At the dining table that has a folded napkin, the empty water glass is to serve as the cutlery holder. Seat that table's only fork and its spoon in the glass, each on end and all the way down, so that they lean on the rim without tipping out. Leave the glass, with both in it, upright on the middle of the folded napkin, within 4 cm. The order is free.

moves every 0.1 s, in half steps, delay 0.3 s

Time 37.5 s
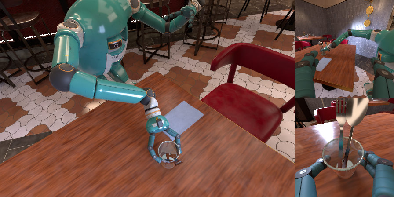C548 R502650313530550418406500466065t500457645i512539647m488539647e418587356 L529594469438508422422501562126t500575645i512426647m488426647e524641549

R500476500
R502456504
R510452528501498499500e501470501
R518460555500496500500
R527474577500492500500
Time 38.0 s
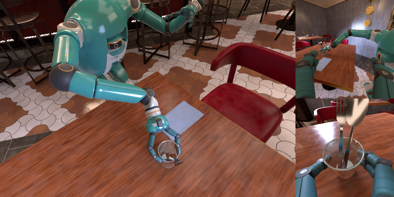C548 R502647313530550418406500465063t500458645i512538647m488538647e417585355 L529594469438508422422501562126t500575645i512426647m488426647e524641549

R530490588500490500500
R530500591500492500500
R533500594500492500500
R533500594500490500500e549502518
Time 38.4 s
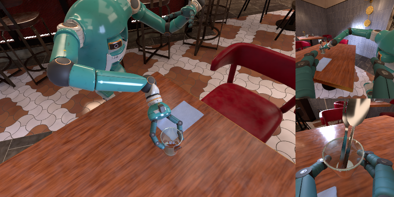C548 R507640326534550420408500461063t500458645i512538647m488538647e420582357 L529594469438508422422501562126t500575645i512426647m488426647e524642549

R532500592500490500500
R531502587500492500500
R527508580500492500500
R519520556
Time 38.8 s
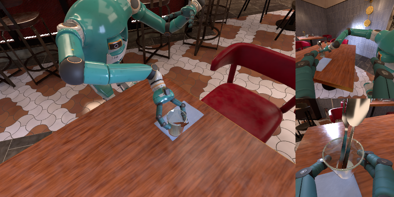C548 R514640347539550423411500455063t500458645i512538647m488538647e431583360 L529594469438508422422501562126t500575645i512426647m488426647e524642549

R510530531500496500500
R503532511
R500526503
R500516500
